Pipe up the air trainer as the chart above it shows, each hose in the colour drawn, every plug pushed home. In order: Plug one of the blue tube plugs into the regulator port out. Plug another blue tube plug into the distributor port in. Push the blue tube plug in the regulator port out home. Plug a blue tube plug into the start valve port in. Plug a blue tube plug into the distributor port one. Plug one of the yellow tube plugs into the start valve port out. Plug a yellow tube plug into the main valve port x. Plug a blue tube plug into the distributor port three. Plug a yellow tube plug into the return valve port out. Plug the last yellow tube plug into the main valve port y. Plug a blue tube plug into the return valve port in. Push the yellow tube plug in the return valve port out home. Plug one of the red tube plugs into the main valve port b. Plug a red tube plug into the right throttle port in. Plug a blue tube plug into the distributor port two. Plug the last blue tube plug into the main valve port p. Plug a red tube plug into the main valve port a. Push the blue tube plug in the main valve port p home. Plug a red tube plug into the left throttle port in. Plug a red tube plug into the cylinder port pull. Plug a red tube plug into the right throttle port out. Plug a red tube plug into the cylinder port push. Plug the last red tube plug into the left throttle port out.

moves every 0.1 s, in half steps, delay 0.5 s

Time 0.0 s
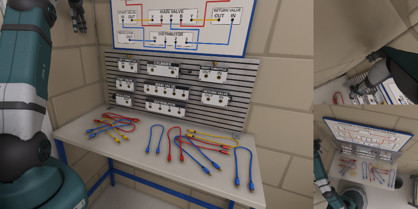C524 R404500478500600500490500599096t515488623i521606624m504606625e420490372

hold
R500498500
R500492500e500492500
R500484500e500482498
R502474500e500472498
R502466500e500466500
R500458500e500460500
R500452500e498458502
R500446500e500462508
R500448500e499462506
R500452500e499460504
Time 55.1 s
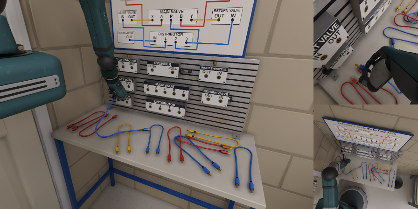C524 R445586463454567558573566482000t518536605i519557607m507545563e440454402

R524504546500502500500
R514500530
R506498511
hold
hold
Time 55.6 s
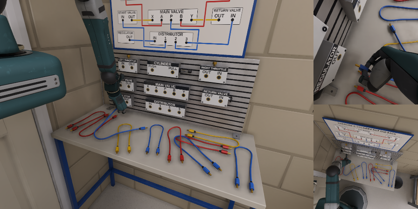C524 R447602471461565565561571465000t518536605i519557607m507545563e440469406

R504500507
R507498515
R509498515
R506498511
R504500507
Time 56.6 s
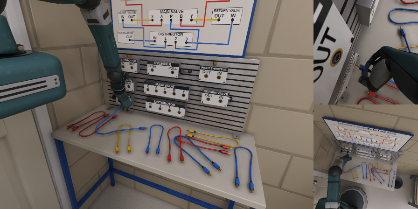C524 R451602479462565565561571464000t518536605i519557607m507545563e441473407

hold
R505494503500500500500
R507492503
R507488503
R507488505
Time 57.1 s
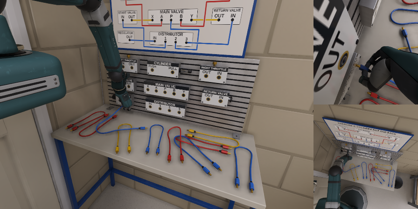C524 R452602480462565565561571464000t518536605i519557607m507545563e442474407

R506490509
R507490513
R507492517
R509492516
R510492518
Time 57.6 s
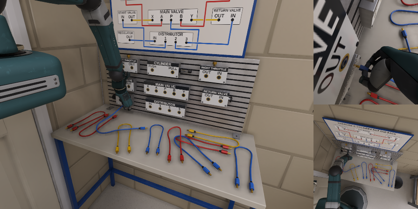C524 R452601480462566565561571464000t517536605i519557607m507545563e442473406

R510494520
R511494524
R511492524t504516490i504483489
hold
R504492520
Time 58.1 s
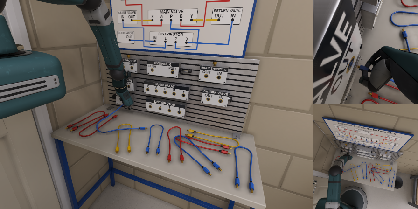C524 R453600481462566565561571463000t517536605i518557607m507545563e442474406

R502492520
hold
R500492518
R499494515
R496494511
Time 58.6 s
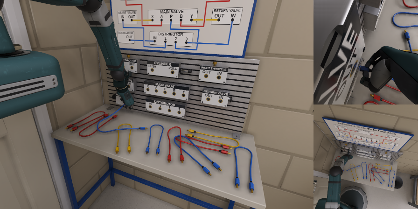C524 R454600482463565566562571465000t514536605i518557607m507545563e443475406

R491494506
R490496500
R489496496
R488498492494498501500
R490498490496498501500
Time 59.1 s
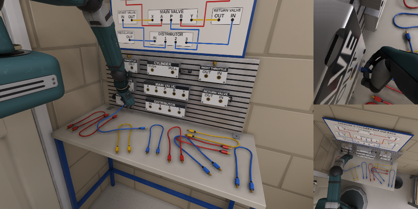C524 R455600483463564567562571466001t512535606i519556608m507545563e443475406

R490498492
hold
R495498493
hold
R502498498500500500500 B500500500
